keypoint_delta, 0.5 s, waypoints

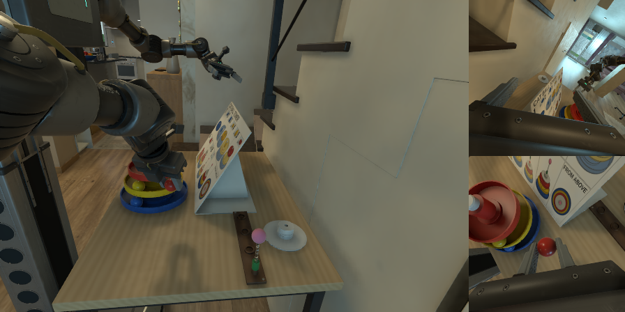R -147 331 553, 12 88 47, 97 0 -26, 34. L -21 96 1058, 44 23 -87, -84 -24 -49, 110. Camera 459, 3 40 92, 100 -6 0

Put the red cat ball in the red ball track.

R401463585541508475474508488 L500501500
